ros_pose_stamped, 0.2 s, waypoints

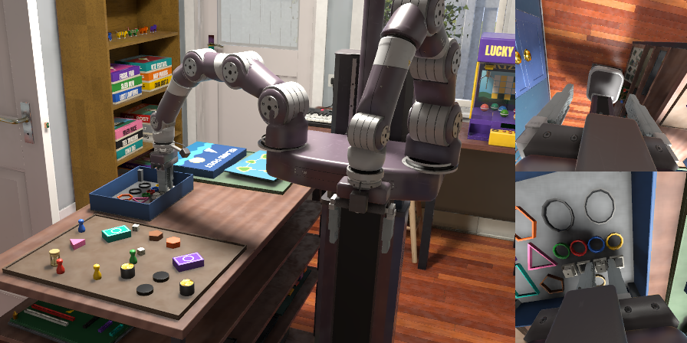R -102 -655 25, 0 0 -100, -100 -3 0, 25. L 399 104 214, 0 0 -100, 0 -100 0, 94. Base. Camera 1451 322 738, -87 -36 -34, -39 92 2
right_pose: {position: {x: -0.1016, y: -0.6549, z: 0.0251}, orientation: {x: -0.716, y: 0.698, z: 0.003, w: 0.001}}
right_gripper: {position: 0.0249}
left_pose: {position: {x: 0.3993, y: 0.1044, z: 0.2136}, orientation: {x: -1.000, y: 0.000, z: 0.001, w: 0.001}}
left_gripper: {position: 0.0940}
base: {forward: 0.0000, left: 0.0000, turn_left: 0.000}

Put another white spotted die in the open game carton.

right_pose: {position: {x: -0.1017, y: -0.6548, z: 0.0249}, orientation: {x: -0.720, y: 0.694, z: 0.000, w: -0.002}}
right_gripper: {position: 0.0239}
left_pose: {position: {x: 0.3995, y: 0.1044, z: 0.2136}, orientation: {x: -1.000, y: 0.000, z: 0.001, w: 0.000}}
base: {forward: 0.0001, left: -0.0003, turn_left: 0.000}
